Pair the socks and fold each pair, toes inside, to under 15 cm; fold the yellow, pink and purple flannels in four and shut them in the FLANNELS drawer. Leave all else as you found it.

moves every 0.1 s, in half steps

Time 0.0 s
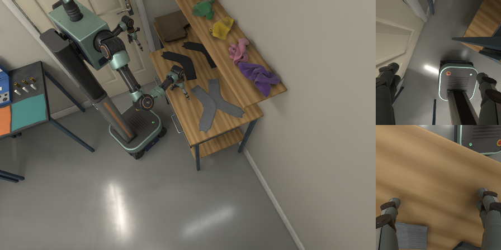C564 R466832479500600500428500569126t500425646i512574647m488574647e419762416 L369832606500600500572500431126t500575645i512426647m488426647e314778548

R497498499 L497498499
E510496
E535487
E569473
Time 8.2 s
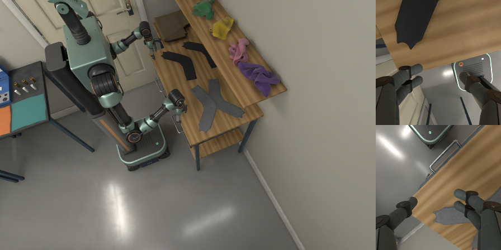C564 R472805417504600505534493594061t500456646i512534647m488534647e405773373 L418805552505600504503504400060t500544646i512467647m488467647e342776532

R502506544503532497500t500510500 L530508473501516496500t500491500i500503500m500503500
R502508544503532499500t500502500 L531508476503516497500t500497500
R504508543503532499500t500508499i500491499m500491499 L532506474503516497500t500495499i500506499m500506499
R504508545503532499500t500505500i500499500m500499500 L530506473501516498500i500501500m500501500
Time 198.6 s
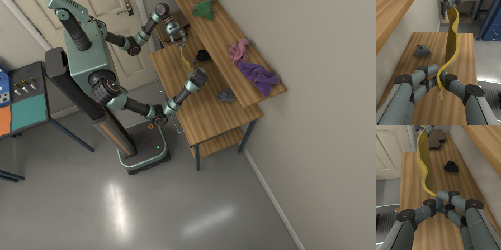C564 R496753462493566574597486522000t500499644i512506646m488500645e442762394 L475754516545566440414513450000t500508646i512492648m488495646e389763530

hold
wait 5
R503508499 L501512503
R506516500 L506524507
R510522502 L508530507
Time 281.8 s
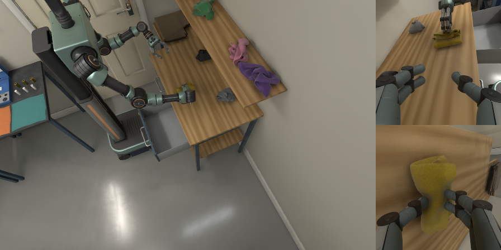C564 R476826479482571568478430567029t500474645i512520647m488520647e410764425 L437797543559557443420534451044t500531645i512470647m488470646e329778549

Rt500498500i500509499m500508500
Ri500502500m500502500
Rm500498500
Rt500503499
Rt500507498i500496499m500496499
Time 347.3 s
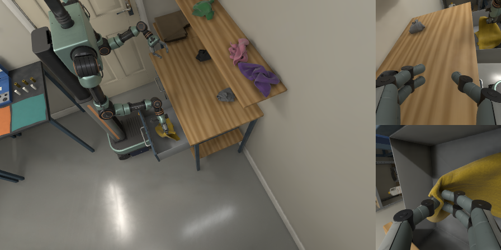C564 R441850407522578442470562573000t500496644i512513645m488513645e358777415 L437797543559557443420534451044t500531645i512470647m488470646e329778549

R518504447475502488500
R510502468484502492500
hold
hold
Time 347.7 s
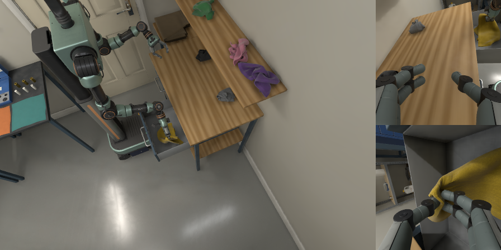C564 R444851399526570433475572565000t500496644i512513644m488513645e361777415 L437797543559557443420534451044t500531645i512470647m488470646e329778549

hold
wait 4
R498498499
hold
R498482506506500502500 L497496501
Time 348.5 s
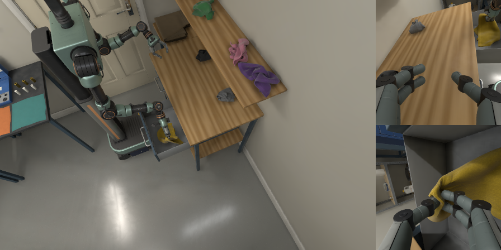C564 R444851399526570433475571565000t500496644i512513644m488513645e360777415 L437797543559557443420534451044t500531645i512470647m488470646e329778549

R495456513518500505500 L497494501498500499500
R493438519527500508500 L497492503
R491434522531498510500 L497492503497500497500
R493434523531498510500 L499492502
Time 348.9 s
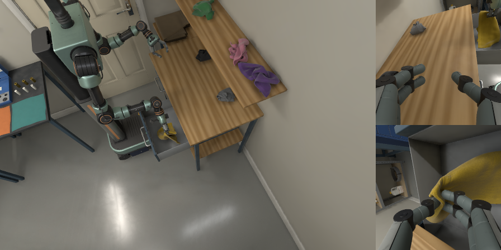C564 R443839404522583448471556577000t500497644i512513645m488513646e358775406 L437796544560556442420535451044t500531645i512470647m488470646e329778550

R493434523531500510500 L499492502499500497500
R493434523531500510500 L499492504499500497500
R493436523529500509500 L497492503496500499500
R500436528529504507500 L496490505496500499500
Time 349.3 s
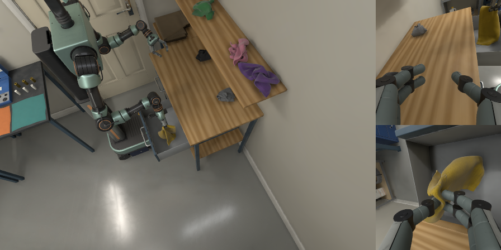C564 R442826410516593467467536587000t500497644i512514645m488513646e362769392 L437795544560554441421534450044t500531645i512470647m488470646e328778551

R513432539533508504500t500519489 L497484507495502496500
R524430548533512502500 L497480507494502493500
R528430549532514500500 L497480507494500493500
R526432549532514500500 L497482507493500495500
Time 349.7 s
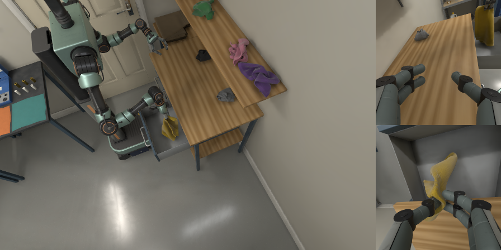C564 R447811420514598489475514596000t500497644i512514645m488514646e373762381 L437791546562549439422536449044t500531645i512470647m488470646e327777555

R524430550534514500500 L496482509493500495500
R524434550535516498500 L496482509493500495500
R525438551536518497500 L497482507495500496500
R527442553533518498500 L498484506495502496500
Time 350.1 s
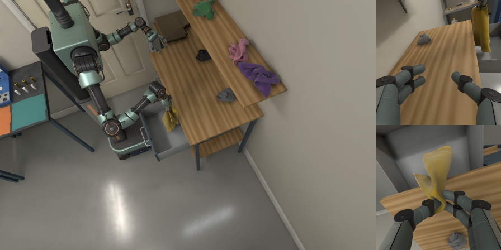C564 R452798431515598512486490599000t500498644i512514645m488514646e383752373 L437787547563545437422536448044t500531645i512470647m488470646e326777558

R527444553533518498500 L498486506495502496500
R527442553534518496500 L497486507495500496500
R527442553534518496500 L495484507495500496500
R527442553536518497500 L496484505495500496500
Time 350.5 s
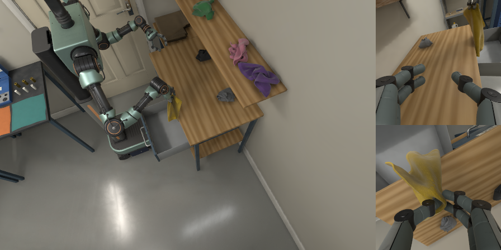C564 R459786443520592532499467594000t500498644i512514645m488514647e389747371 L436785549564541435423536447044t500531645i512470647m488470646e325776561

R525444552533518498500 L498486506495500496500
R522442554532518500500i500485494 L497486507496500494500
R520438555531516503500 L497486507496500494500
R518434554528514505500 L497486507495500496500
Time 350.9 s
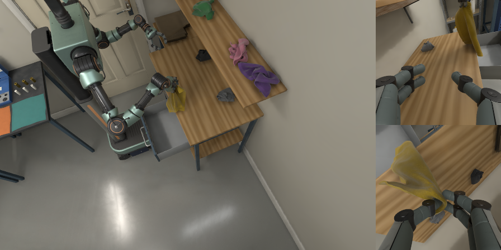C564 R464774455524583550511447584000t500498644i512514646m488514647e393747373 L436782550565537434424537446044t500531645i512470647m488470646e324776563

R515434555528512506500 L498486506495500496500
R514434557528512506500 L496484505495502496500
R517434556528512506500 L496484505495502496500
R515434555528512506500 L497484507495500496500
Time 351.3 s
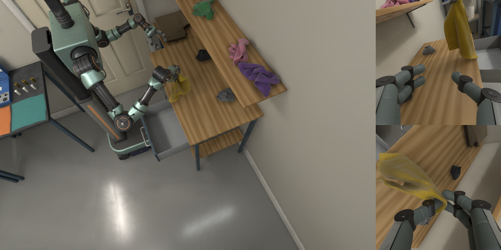C564 R468760467525573563521432570000t500499643i512514646m488514647e399752382 L436779551566533432425537445044t500531645i512470647m488470646e324775565

R514434557528512506500 L497486507495500496500
R514434557530514505500 L496486505495500496500
R515436555528512505500 L496486505495500496500
R506432556526510506500 L496486505495500496500
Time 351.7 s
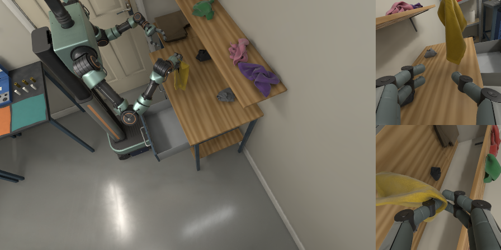C564 R471746479528560575529420553000t500499643i512514646m488514647e404757393 L436776552567529431426537444044t500531645i512470647m488470646e323774567

R493428562524508509500 L498484506495502496500
R484426564522508509500 L498486506495502496500
R480424567522508509500 L498484506495500496500
R480424567522506509500 L497486507495500496500
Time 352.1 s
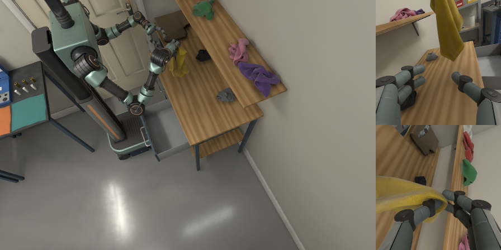C564 R469730493529549582538415537000t500499643i512514646m488515647e410761410 L436773553567524430427537443044t500531645i512470647m488470646e323774569

R480422567522506509500 L495484507495500496500
R482424564520506510500 L496486505495500496500
R481424566522506511500 L497486503495500496500
R481424566522506509500 L498486506495500496500
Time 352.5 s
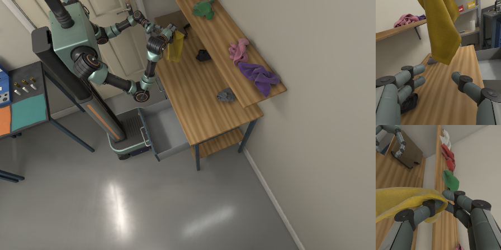C564 R465714507529538588545414522000t500499643i512514646m488515647e414761434 L436770555567520429428537442044t500531645i512470647m488470646e322773571

R482426564522508509500 L498486506495500496500
R484442547517506506500 L497488503
R489472522507502503500m500482492
L499496497
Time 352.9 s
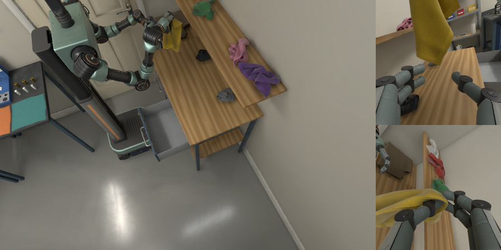C564 R463705516531531590549414513000t500499643i512514646m488515647e412758452 L436769556568518428428537441044t500531645i512470647m488470646e322772572

hold
hold
hold
R498498499
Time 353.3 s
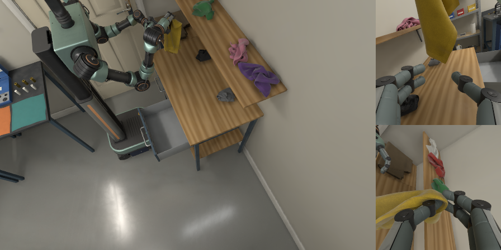C564 R463705516531531590549414513000t500499643i512514646m488515647e412758452 L436769555568518428428537441044t500531645i512470647m488470646e322772572

L496498499
hold
hold
L499498497
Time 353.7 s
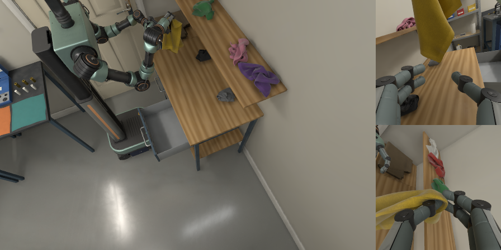C564 R463705516531531590549414513000t500499643i512514646m488515647e413758451 L436769555568518428428537441044t500531645i512470647m488470646e322772572

L499498497
hold
hold
hold
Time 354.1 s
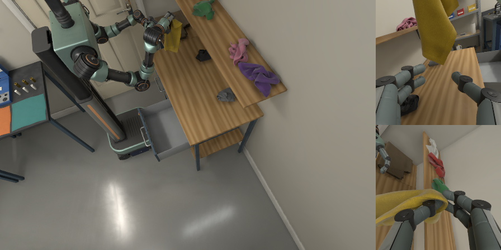C564 R463705516531531590549414513000t500499643i512514646m488515647e413758451 L436769555568518428428537441044t500531645i512470647m488470646e322772572

B500499500
B500494500
B501486500
B502476500
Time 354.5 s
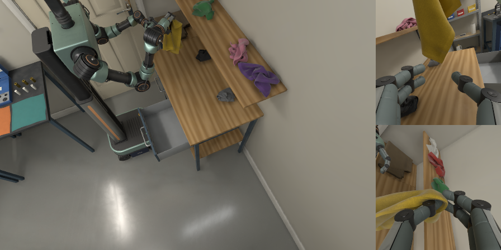C564 R464705514531531590549414513000t500499643i512514646m488515647e414758449 L437769553568517428428537441044t500531645i512470647m488470646e323772570

B503468500
B504460500
B505453500
B505446500
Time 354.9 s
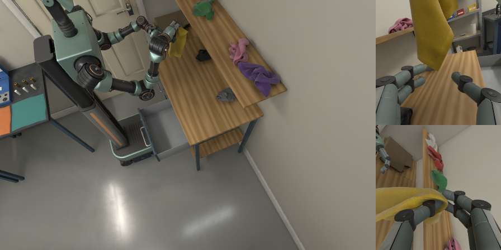C564 R473705497531531590549414513000t500499643i512514646m488515647e421758434 L445769536568518428428537441044t500531645i512470647m488470646e330773555

B505441500
B506437500
B506433500
B506430500
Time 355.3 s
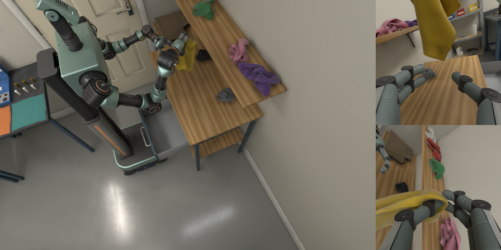C564 R485705472531531590549414513000t500499643i512514646m488515647e433758411 L457769512568518428428537441044t500531645i512470647m488470646e342772531

B506429500
B507428500
B507429499
B507429499
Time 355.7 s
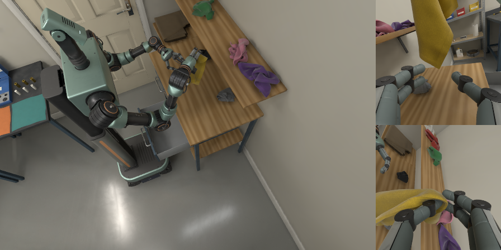C564 R499705444531531590549414513000t500499643i512514646m488515647e446758384 L471769484568518428428537441044t500531645i512470647m488470646e356772504

B506432500
B506435500
B505441500
B505446500
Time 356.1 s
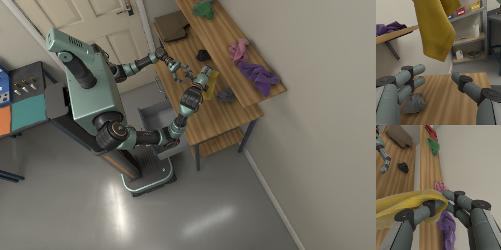C564 R511705420531531590549414513000t500499643i512514646m488515647e458758359 L483769459568518428428537441044t500531645i512470647m488470646e368772480

B504452500
B504459500
B503466500
B503475500
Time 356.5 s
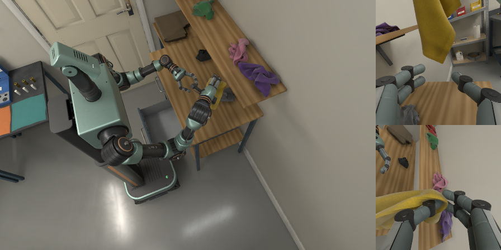C564 R518705405531531590549414513000t500499643i512514646m488515647e466758343 L491769444567518428428537441044t500531645i512470647m488470646e376772463

B502483500
B501492500
hold
hold
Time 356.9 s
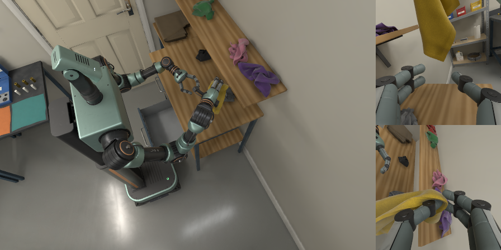C564 R520705402531531590549414513000t500499643i512514646m488515647e469758338 L492769442568518428428537441044t500531645i512470647m488470646e378772459

hold
hold
hold
hold
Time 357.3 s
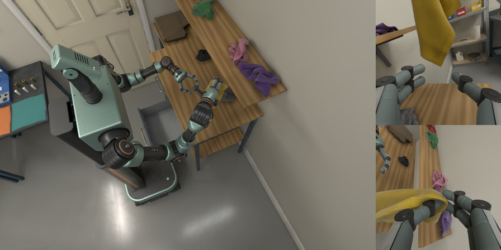C564 R519705403531531590549414513000t500499643i512514646m488515647e468758339 L492769442567518428428537441044t500531645i512470647m488470646e378772459

hold
hold
hold
hold
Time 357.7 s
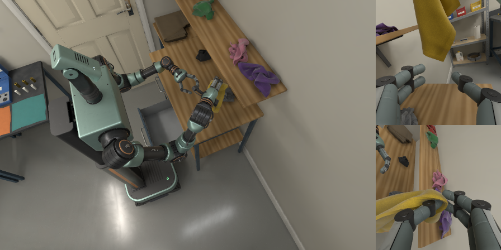C564 R519705403531531590549414513000t500499643i512514646m488515647e468758339 L492769443568518428428537441044t500531645i512470647m488470646e378772459

hold
hold
hold
hold
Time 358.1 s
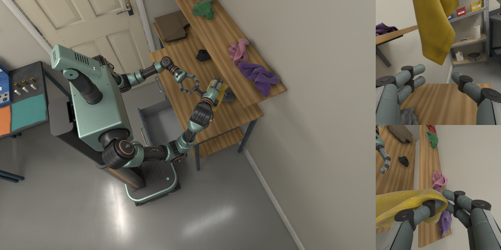C564 R519705403531531590549414513000t500499643i512514646m488515647e468758339 L492769442568518428428537441044t500531645i512470647m488470646e378772459

hold
hold
hold
hold
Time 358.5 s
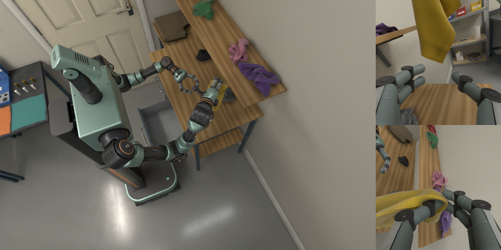C564 R519705403531531590549414513000t500499643i512514646m488515647e468758339 L492769442568518428428537441044t500531645i512470647m488470646e378772459

hold
hold
hold
hold
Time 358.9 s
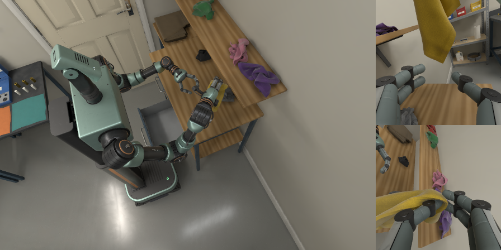C564 R519705403531531590549414513000t500499643i512514646m488515647e468758339 L492769442568518428428537441044t500531645i512470647m488470646e378772459

hold
hold
hold
hold
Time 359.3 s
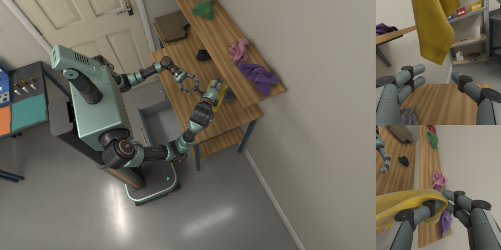C564 R519705403531531590549414513000t500499643i512514646m488515647e468758339 L492769442568518428428537441044t500531645i512470647m488470646e378772459

hold
hold
hold
hold
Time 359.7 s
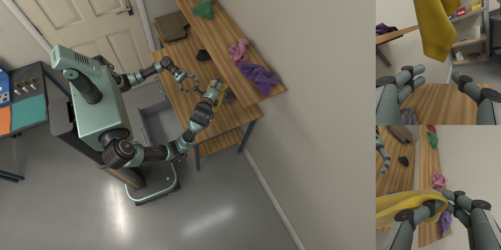C564 R519705403531531590549414513000t500499643i512514646m488515647e468758339 L492769442568518428428537441044t500531645i512470647m488470646e378772459

hold
hold
hold
hold
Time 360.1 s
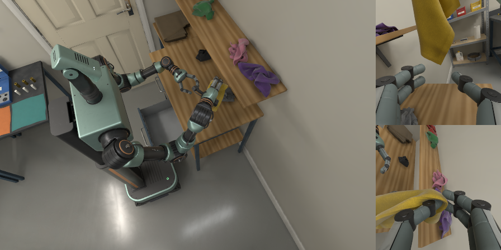C564 R519705403531531590549414513000t500499643i512514646m488515647e468758339 L492769442568518428428537441044t500531645i512470647m488470646e378772459

hold
hold
hold
hold
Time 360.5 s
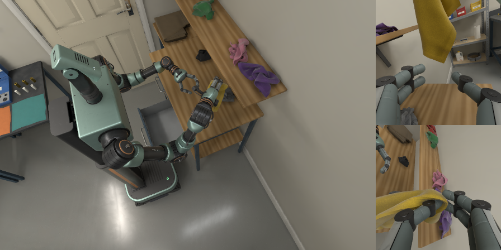C564 R519705403531531590549414513000t500499643i512514646m488515647e468758339 L492769442568518428428537441044t500531645i512470647m488470646e378772459

hold
hold
hold
hold
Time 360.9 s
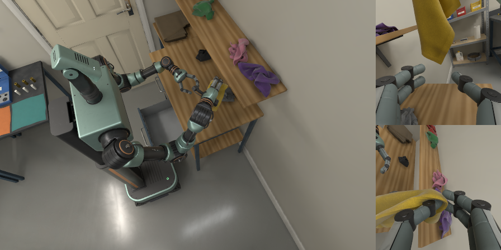C564 R519705403531531590549414513000t500499643i512514646m488515647e468758339 L492769442568518428428537441044t500531645i512470647m488470646e378772459

hold
hold
hold
hold
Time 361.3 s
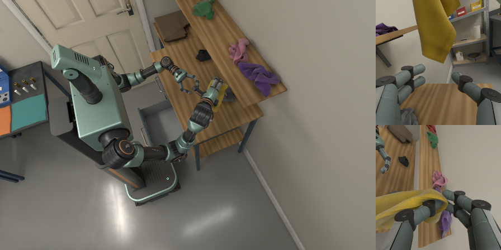C564 R519705403531531590549414513000t500499643i512514646m488515647e468758339 L492769442568518428428537441044t500531645i512470647m488470646e378772459

hold
hold
hold
hold
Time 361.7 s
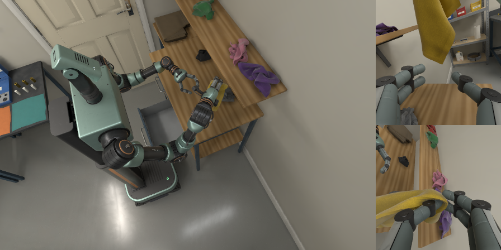C564 R519705403531531590549414513000t500499643i512514646m488515647e468758339 L492769442568518428428537441044t500531645i512470647m488470646e378772459

hold
hold
hold
hold
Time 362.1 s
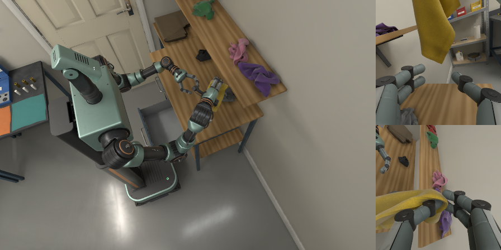C564 R519705403531531590549414513000t500499643i512514646m488515647e468758339 L492769442568518428428537441044t500531645i512470647m488470646e378772459

hold
hold
R497498503500496500500 L507468498492502503500t500506500i500494500m500494500
R495498509500494500500 L516436498486506508500t500515500i500485500m500486500
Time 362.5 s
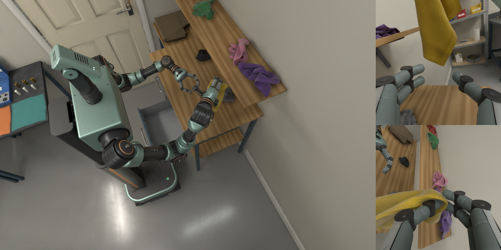C564 R519705403529531590549414514000t500499643i512514646m488515647e469758339 L493765442566516427427533441050t500534645i512467647m488467646e379772460

R493498512500492500500 L520422497484508509500t500517500i500483500m500483500
R493496512500492500500 L520422497483508511500
R494496510500492500500 L520426499483508511500
R494496510500492500500 L520422499481508510500
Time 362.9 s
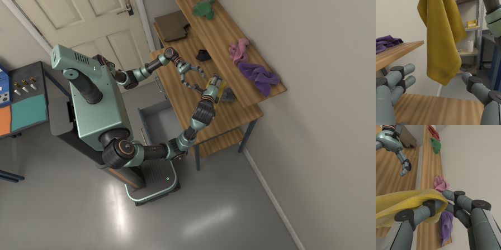C564 R518705406524531592548414517000t500499643i512514646m488515647e469757341 L498749442561512421421520442079t500549645i512453647m488453646e390769463

R493498512500492500500 L519422496484506509500
R493498512500492500500 L517422494486504509500
R491498512502492501500 L516420491486504509500
R491498512502492501500 L516420491486506508500
